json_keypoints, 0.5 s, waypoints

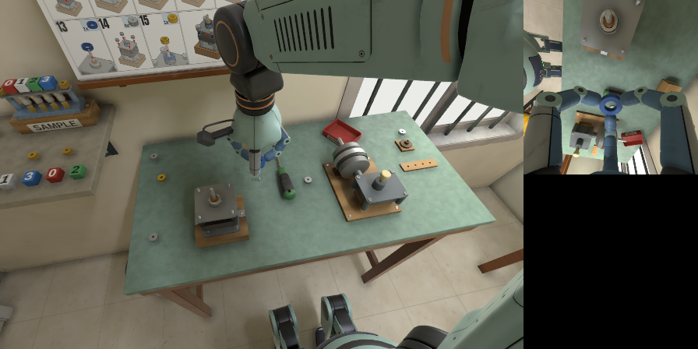R 360 142 180, 0 -1 -100, 97 -25 0, 30, tips 0 -23 132, 20 11 132, -20 11 132. Base. Camera 54 196 571, 57 -12 -81, -20 -98 0
{"arm": {"points": [360.3, 143.8, 300.3, 335.7, 148.7, 180.3, 384.0, 136.1, 180.3], "thumb": [0.0, -23.1, 131.9], "index": [19.9, 11.5, 132.1], "middle": [-19.8, 11.2, 132.2]}, "base": [0.0, 0.0, 0.000]}

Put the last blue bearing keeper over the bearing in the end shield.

{"arm": {"points": [329.9, 241.6, 288.1, 306.0, 247.9, 168.2, 352.6, 235.0, 168.1], "thumb": [0.0, -23.1, 131.4], "index": [18.8, 10.7, 131.2], "middle": [-18.9, 11.3, 131.3]}}
